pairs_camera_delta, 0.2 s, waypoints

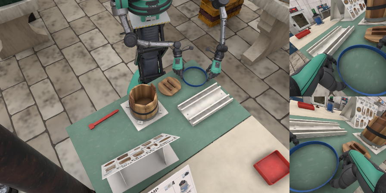R 284 -170 1616, 35 58 74, -26 82 -52, 42, tips 15 8 124, 15 86 125, 6 44 74, -10 40 66, -21 39 60. L 460 -151 1595, -30 51 81, 4 -84 54, 42, tips 14 -8 125, 14 -86 125, 6 -44 74, -10 -40 66, -22 -39 60. Base. Camera 1287, -3 -54 -84

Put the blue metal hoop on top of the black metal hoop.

R: position x=+2 y=+0 z=-3 rotation rx=+0.0 ry=-0.1 rz=-0.1 grip=-2 thumb thumb_x=+1 thumb_y=+2 thumb_z=+0 index index_x=+1 index_y=+0 index_z=+0 middle middle_x=+0 middle_y=+0 middle_z=+0 ring ring_x=+0 ring_y=+0 ring_z=+0 little little_x=+0 little_y=+0 little_z=+0 | L: position x=-1 y=-1 z=-1 rotation rx=-0.1 ry=-0.1 rz=+0.2 grip=-1 thumb thumb_x=+2 thumb_y=+1 thumb_z=+0 index index_x=+1 index_y=+2 index_z=+1 middle middle_x=+0 middle_y=+0 middle_z=+0 ring ring_x=-1 ring_y=+0 ring_z=+0 little little_x=+0 little_y=+0 little_z=+0 | base forward=+0 left=+0 turn_left=+0.0
